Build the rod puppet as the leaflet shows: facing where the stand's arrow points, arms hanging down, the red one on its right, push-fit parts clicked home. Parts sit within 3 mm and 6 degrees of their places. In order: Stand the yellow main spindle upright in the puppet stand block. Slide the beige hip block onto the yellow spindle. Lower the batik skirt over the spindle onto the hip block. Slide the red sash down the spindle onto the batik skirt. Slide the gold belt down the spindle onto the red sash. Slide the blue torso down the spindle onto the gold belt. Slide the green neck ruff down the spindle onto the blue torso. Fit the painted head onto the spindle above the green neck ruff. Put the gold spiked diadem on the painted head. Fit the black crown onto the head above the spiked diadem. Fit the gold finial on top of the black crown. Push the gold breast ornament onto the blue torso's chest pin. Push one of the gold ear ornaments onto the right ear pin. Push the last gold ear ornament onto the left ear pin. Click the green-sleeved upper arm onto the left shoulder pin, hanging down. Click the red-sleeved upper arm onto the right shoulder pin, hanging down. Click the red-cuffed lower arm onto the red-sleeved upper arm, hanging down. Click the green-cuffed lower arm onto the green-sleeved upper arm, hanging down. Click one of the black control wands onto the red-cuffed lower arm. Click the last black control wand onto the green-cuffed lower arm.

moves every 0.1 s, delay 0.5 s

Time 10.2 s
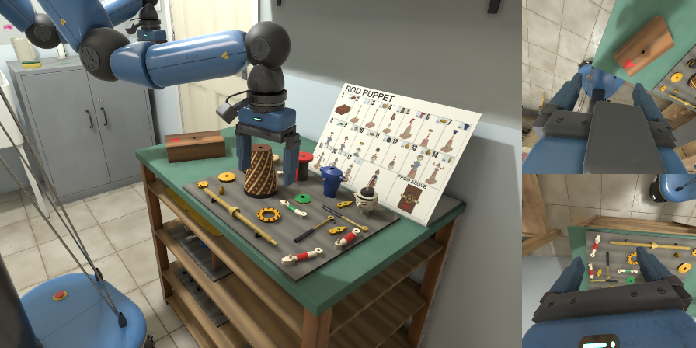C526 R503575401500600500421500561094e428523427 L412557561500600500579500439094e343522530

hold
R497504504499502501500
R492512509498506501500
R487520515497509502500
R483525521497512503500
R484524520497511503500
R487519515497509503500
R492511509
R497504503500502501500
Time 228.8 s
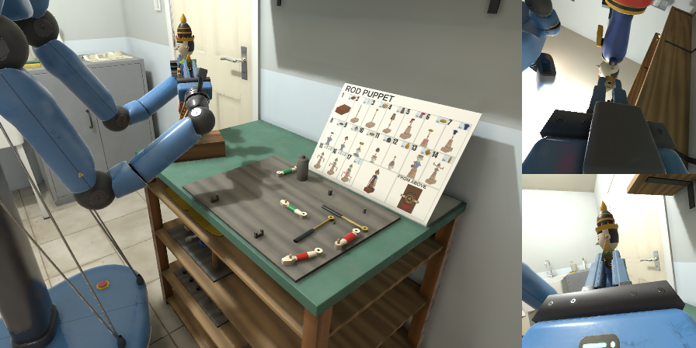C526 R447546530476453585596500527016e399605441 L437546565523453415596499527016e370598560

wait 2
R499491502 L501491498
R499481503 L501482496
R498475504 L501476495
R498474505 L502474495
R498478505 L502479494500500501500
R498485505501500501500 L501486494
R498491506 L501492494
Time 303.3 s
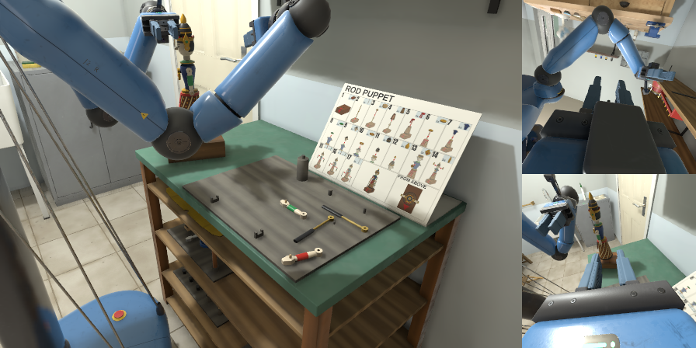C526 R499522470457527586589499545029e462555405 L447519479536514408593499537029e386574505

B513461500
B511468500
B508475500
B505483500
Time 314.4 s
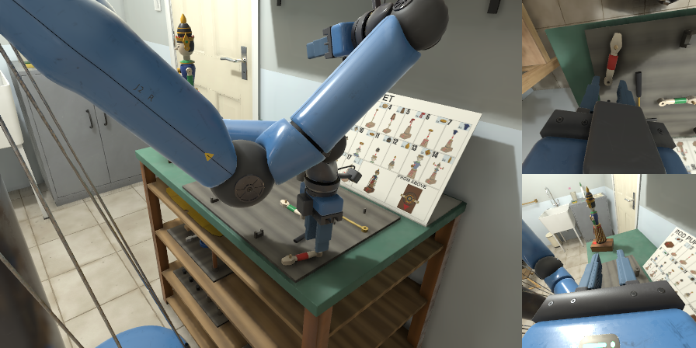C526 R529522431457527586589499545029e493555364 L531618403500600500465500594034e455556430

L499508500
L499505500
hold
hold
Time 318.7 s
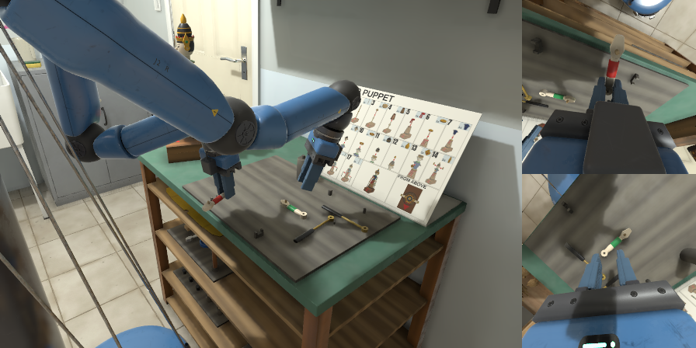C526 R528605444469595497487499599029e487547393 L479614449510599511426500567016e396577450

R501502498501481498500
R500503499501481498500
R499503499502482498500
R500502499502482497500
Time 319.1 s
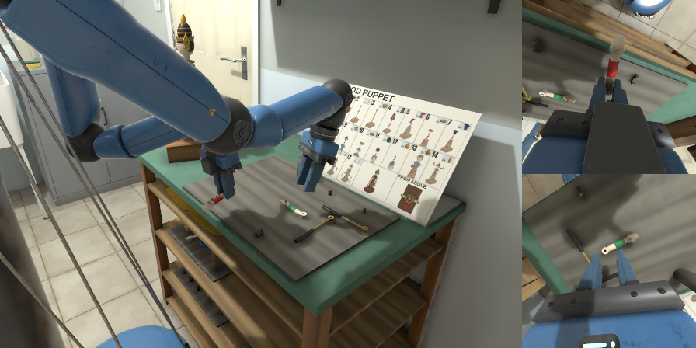C526 R528606443475596490459499591029e485548394 L479614449510599511426500567016e396577450

R501502499502481498500
R500502499502481498500
R500502499502482498505
R500502499503482499500
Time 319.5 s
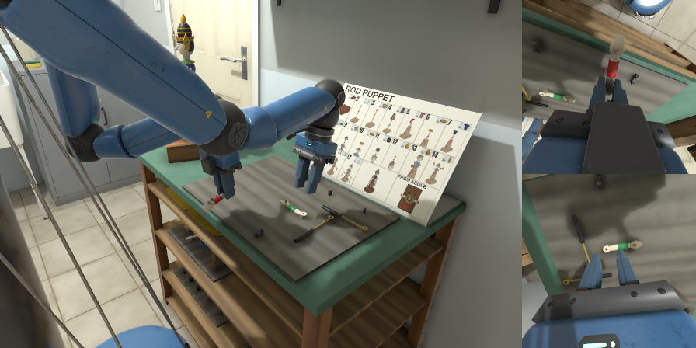C526 R528607442482597485435499576029e483549395 L479614449510599511426500567016e396577450

R500502499503481499500
R500502499502481499500
R499503500502482499500
R499502500503482499500
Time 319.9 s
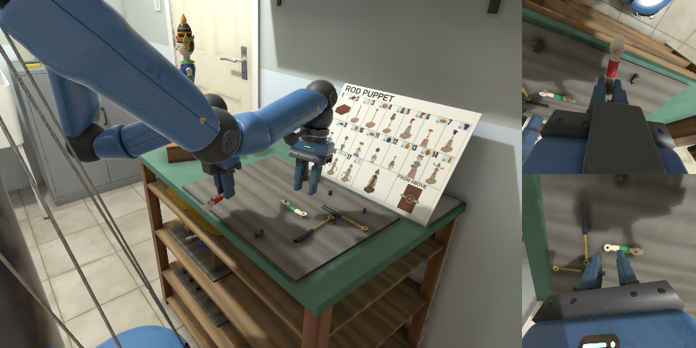C526 R529608442490598484416500554029e480552394 L479614449510599511426500567016e396577450

R500502500503482499500
R500502499503481500500
R499502500503481500500
R499502500503482500500
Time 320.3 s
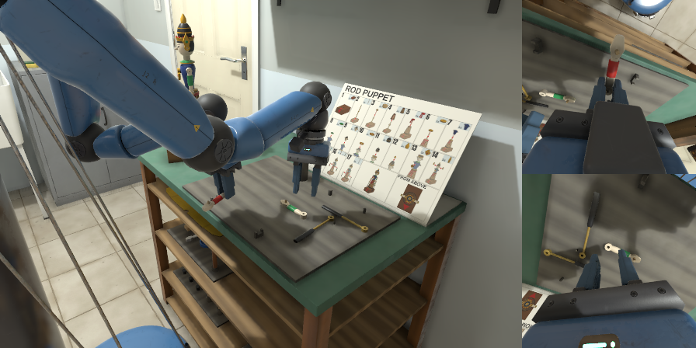C526 R529609442495599486404499527034e477555392 L479614449510599511426500567016e396577450

R499502499503482500500
R499502500503481501500
R499503500502481501500
R499502499502482501500
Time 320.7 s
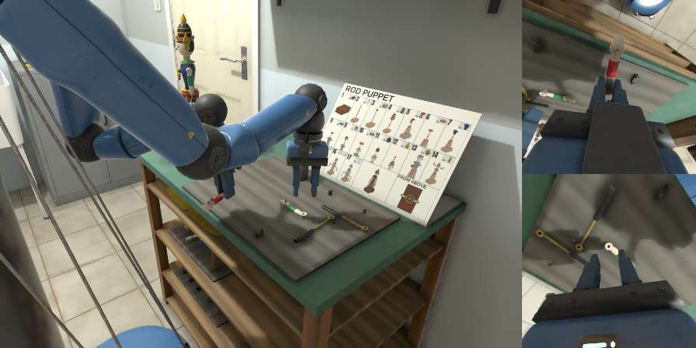C526 R528610442500600490400499499034e475558389 L479614449510599511426500567016e396577450

R499502499503482501500
R499504500503483501500
R499508500502485501500
R499513500501490501500
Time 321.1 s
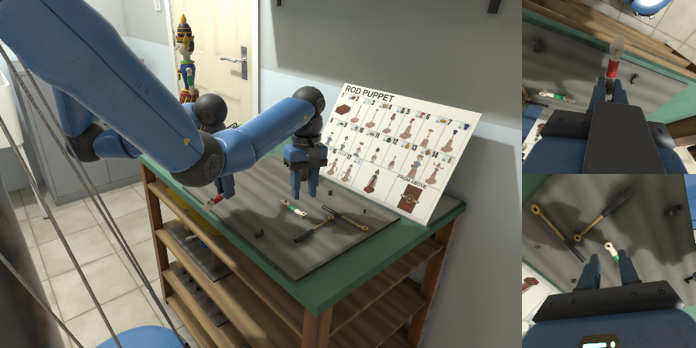C526 R528611442501600494404499474034e473560387 L479614449510599511426500567016e396577450

R499516500501494501500
R499510500
R500503500
hold
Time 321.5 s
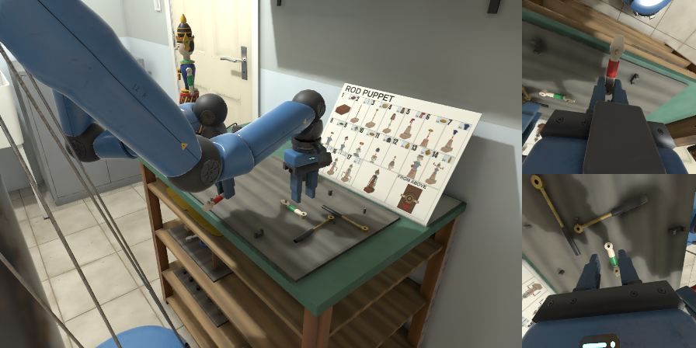C526 R528613441500600499416500446034e472561385 L479614449510599511426500567016e396577450

hold
hold
hold
hold
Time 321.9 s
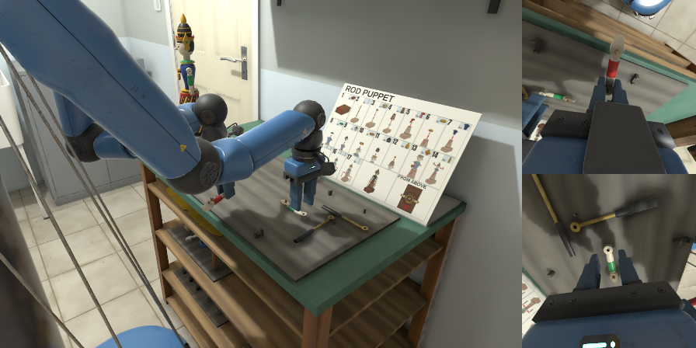C526 R527618441499600500421499439034e472562384 L479614449510599511426500567016e396577450

R499506499
R499512499500500499500
R499513500
R500511500
R500509500
R500508500
hold
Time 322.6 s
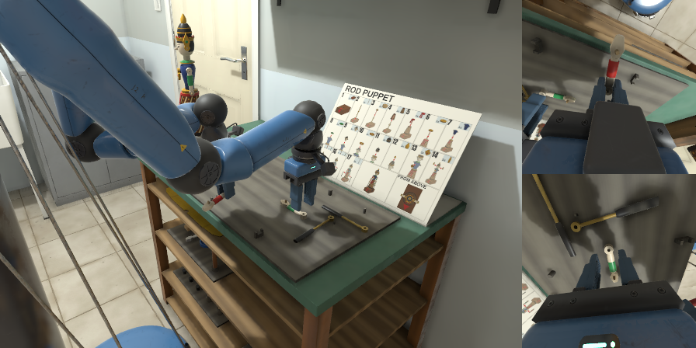C526 R527618442500600500421500439034e472562384 L479614449510599511426500567016e396577450

R500501500
hold
R499500500500500500466
hold
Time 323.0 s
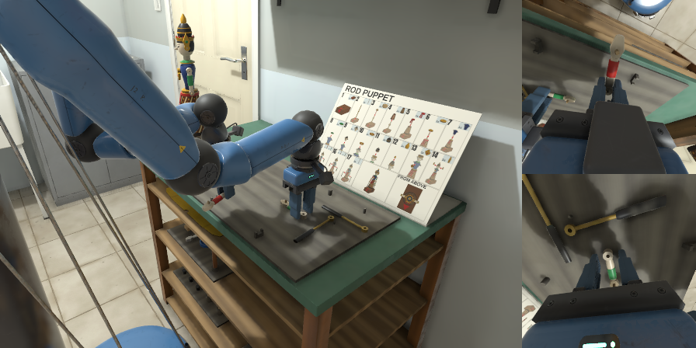C526 R527624441500600500421500439034e471562384 L479614449510599511426500567016e396577450

hold
hold
hold
hold
hold
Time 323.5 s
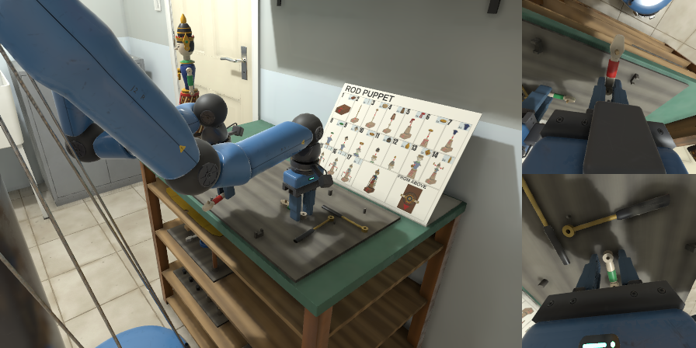C526 R527625441500600500421500439034e471562384 L479614449510599511426500567016e396577450

hold
R500488500 L499500500499495500500
R501477499500501500500 L498500501498491501500
R504478498499506500500 L497499501496487501500
R507483497499512500500 L496499501495484501500
R509487496499516499500 L496500501496482501500
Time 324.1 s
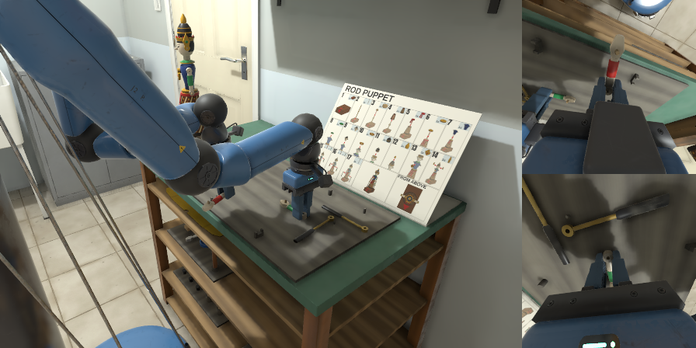C526 R527625441500600500421500439016e471562384 L479614449510599511426500567016e396577450

R510490495499518499500 L497500501496482501500
R510492494499518500500 L497499501496483501500
R510492495498518500500 L497499501496482501500
R510492495498518500500 L496499501496482501500
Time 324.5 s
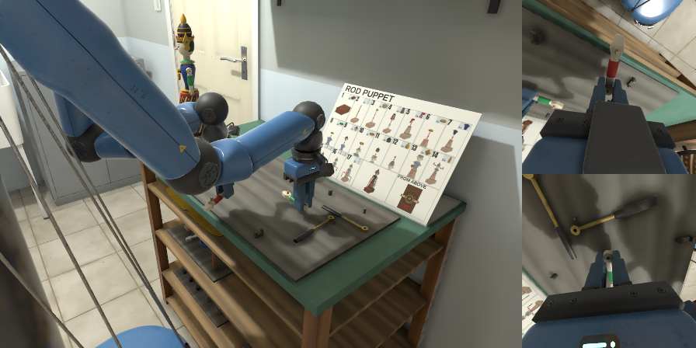C526 R528618441500600499417500444016e471562384 L478613449508599508416502555016e397577450

R510492495499518500500 L496499501495482501500
R510492495499519500500 L497499501495482500500
R510492495499519499500 L497499501496483500500
R509492495498518500500 L497499501496483501500
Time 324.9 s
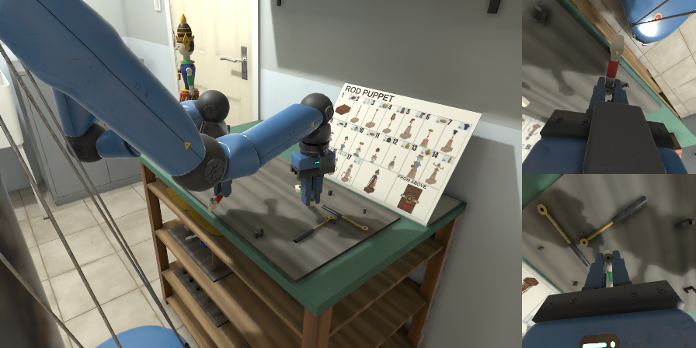C526 R533613439501600498405500469016e474560385 L477613449505600503405503530016e397577450

R509492495498518500500 L496499500495482501500
R510491495499518500500 L497499501496482501500
R510492495499518500500 L497499501496484501500
R510492495499518500500 L498499500497487501500
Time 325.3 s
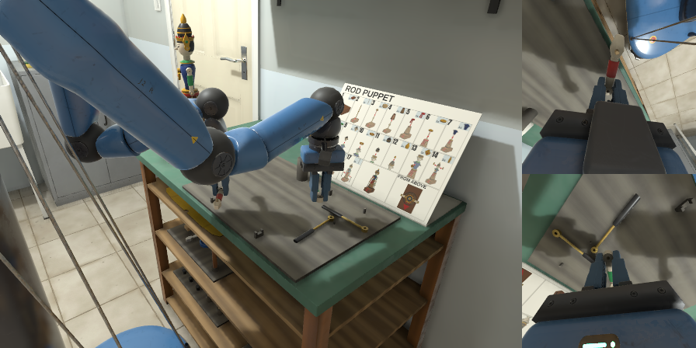C526 R537610436500600495400500497016e478558386 L475613450504600497400504502016e396577450

R510491495499518501500 L499500500498491500500
R509492495499518501500 L499500500499496500500
R509491496499518500500 L499499500499499500500
R509492496498518501500 L500499500
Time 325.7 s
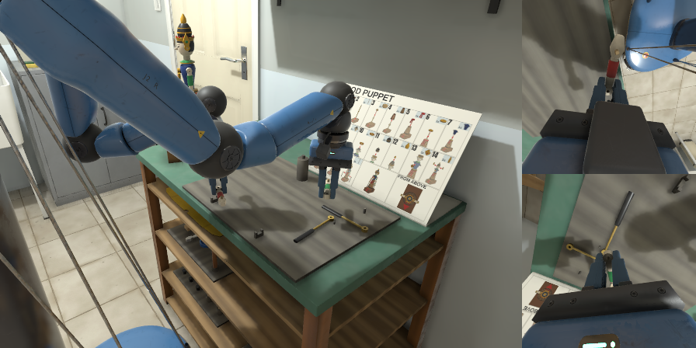C526 R541606434498600493403500525016e481555387 L474613450504600492403501475016e395577449

R510492495499519501500
R509492495499519501500
R509491496499518501500
R510491496499518501500
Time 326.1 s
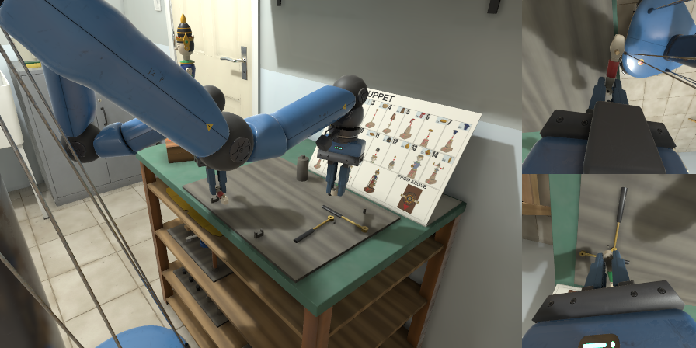C526 R546603432496600493414500551016e485552387 L473613450504599489407500464016e394577449

R510492495499518501500
R509492496500518501500
R509491496500518501500
R509491495499518501500
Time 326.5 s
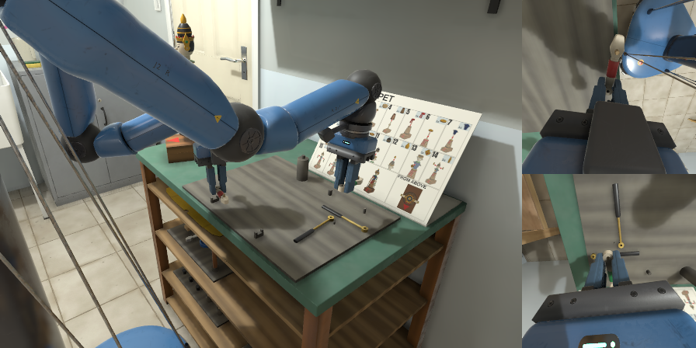C526 R550599430492599492432500574016e490548388 L473613450504599489407500464016e394577449

R509492496499518501500
R510492496500519501500
R510492496500519501500
R510491496500518501500
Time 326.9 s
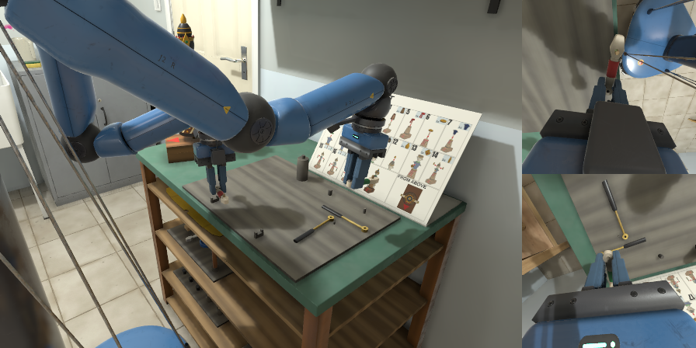C526 R554595428488599494456500590016e494544387 L473613450504599489407500464016e394577449

R509491496500518501500
R509492496500518501500
R510492496500518501500
R510492496501518502500
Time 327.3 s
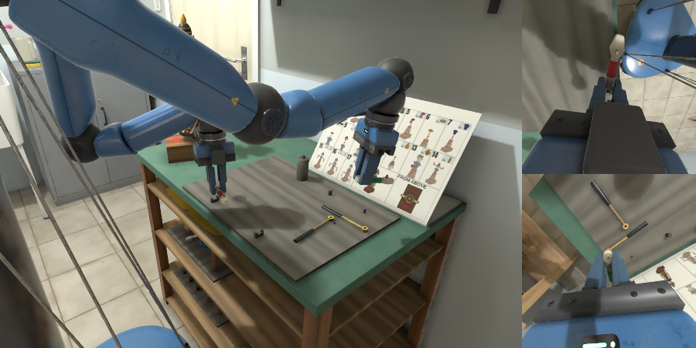C526 R559592426485599497483500599016e499540386 L473613450504599489407500464016e394577449

R509492497501517501500
R507494498500513501500
R505496498500509501500
hold
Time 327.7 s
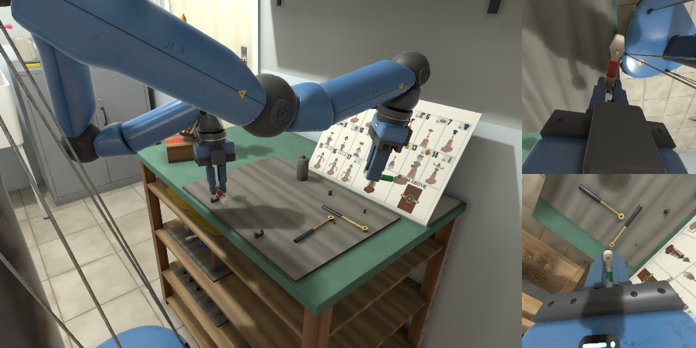C526 R563588424483599502511500599016e502536385 L473613450504599489407500464016e394577449

hold
hold
R500499500 B500501500
B498504500
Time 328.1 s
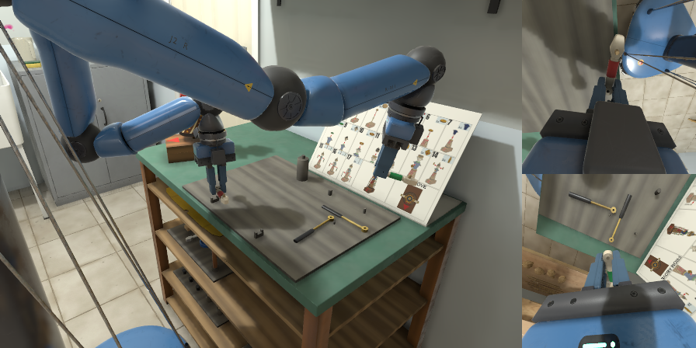C526 R566586423482598506534500594016e505533384 L473613450504599489407500464016e394577449

B496509500
B495513500
B493518500
B491522500
B489526501
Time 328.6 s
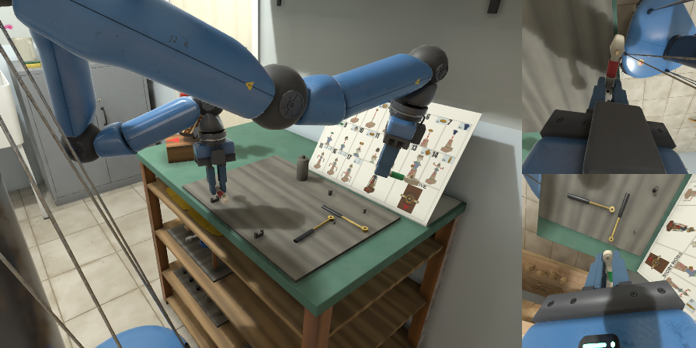C526 R567585423482598507536500593016e506533383 L473613451504599489407500464016e394577449

B488530501
B486534500
B485537500
B484540501
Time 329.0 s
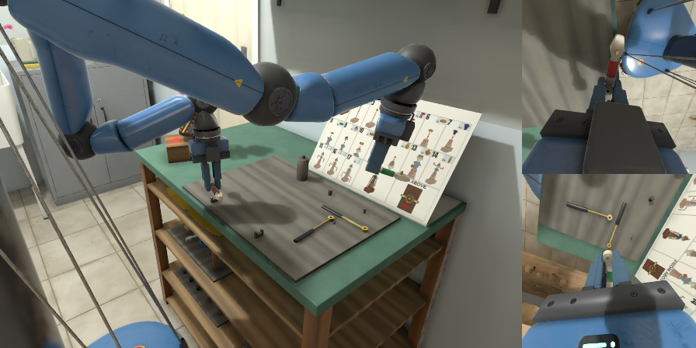C526 R562585428482598507536500593016e502532388 L468613456504599489407500464016e390577454

B483543501
B481545500
B480547500
B480549501
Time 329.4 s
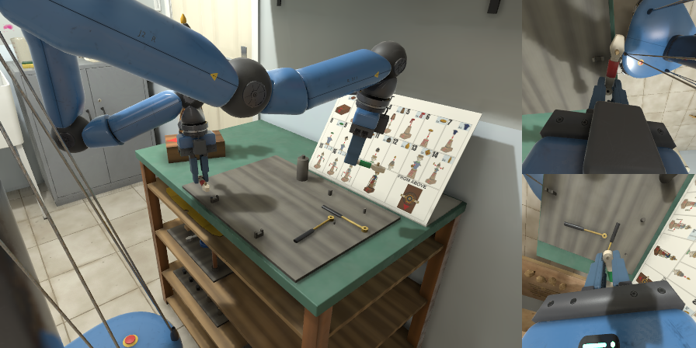C526 R552585440482598507535500593016e493533399 L458613467504599489407500464016e381577464

B479551501
B479552501
B479552501
B479552501
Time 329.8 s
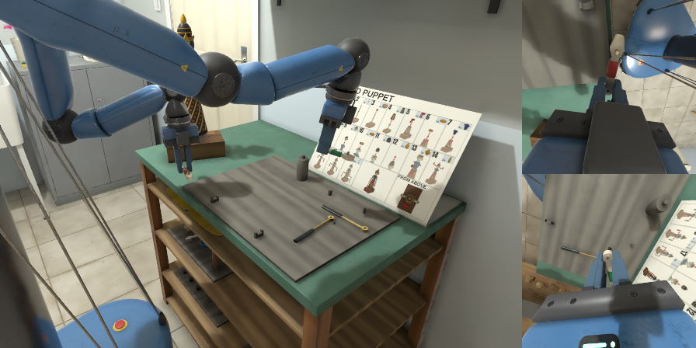C526 R538585456482598507535500594016e479533414 L444613483504599489407500464016e367577480

B478553500
B479552500
B479550501
B480549501
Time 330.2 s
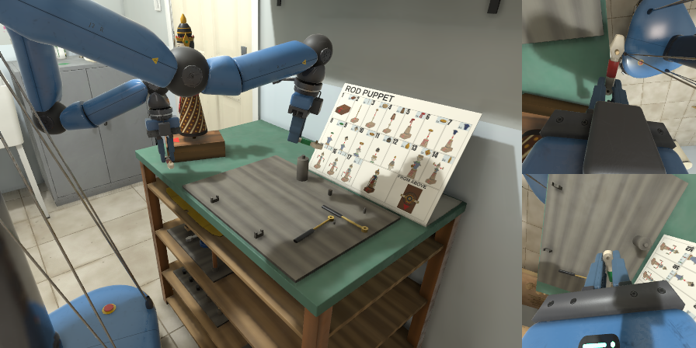C526 R521585475482598507535500594016e463533432 L428613502504599489407500463016e351577498

B481548501
B482545500
B482542500
B483540501
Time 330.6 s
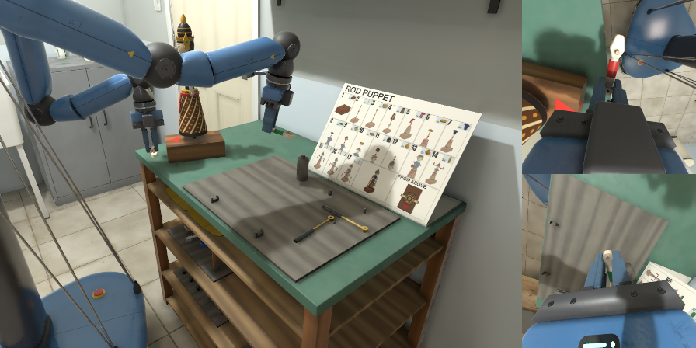C526 R504585494482598507535500594016e446533451 L411613520504599489407500463016e334577516

B485537501
B487534500
B488530500
B489526501
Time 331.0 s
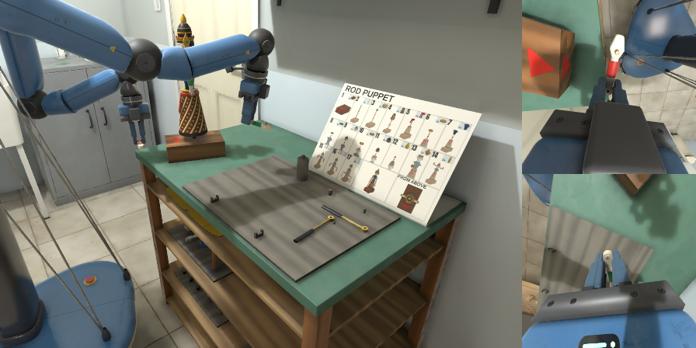C526 R489585511482598506535500594016e431533468 L395613537504599489407500463016e318577533

B491522501
B493517500
B495513500
B497509500
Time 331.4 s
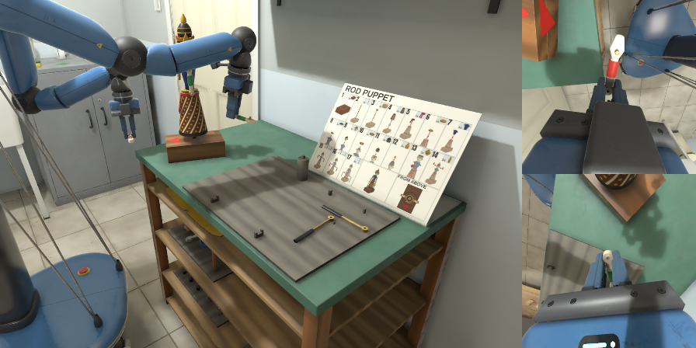C526 R478585524482598507535500594016e419533482 L384612550505599489407500463016e306577547

hold
hold
hold
hold
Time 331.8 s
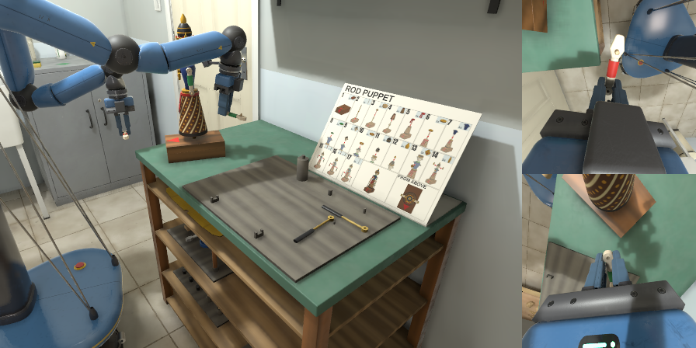C526 R471585531482598506534500594016e411533490 L377613558505599489407500463016e299577555

hold
hold
hold
hold
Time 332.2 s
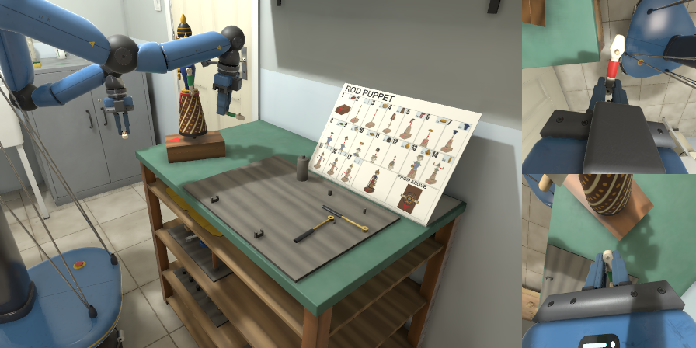C526 R470585533482598507534500594016e410533492 L376613559504599489407500463016e297577557

hold
R498499499501503503500 L511498505500496500500
R496498499503507506500 L524495512501491500500
R496498499504510509500 L535493519501487501500
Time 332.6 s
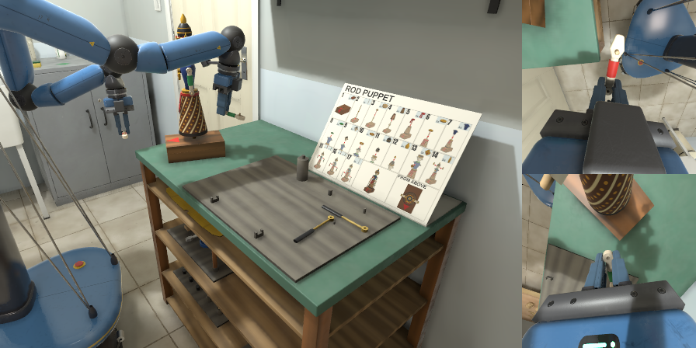C526 R470585532482598507534500594016e410533492 L376613559504599489407500463016e297577556

R495498499505512511500 L543492523501485501500
R495497499507513512500 L547491525501483500500
R494496500508513512500 L547491525501482500500
R494496499508513511500 L543490523502482501500
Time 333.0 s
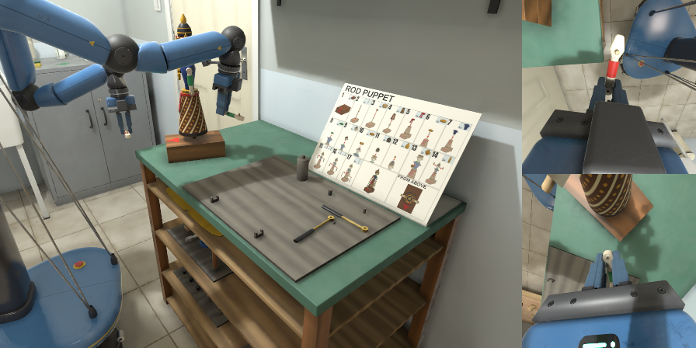C526 R469585532479597508538500593016e410532492 L380612560505599489409500459016e299577557

R494496499508513511500 L540490521502482501500
R494495499509513511500 L537491520501481500500
R494495500510513510500 L533492518501481501500
R494496499511512510500 L529492516502482501500
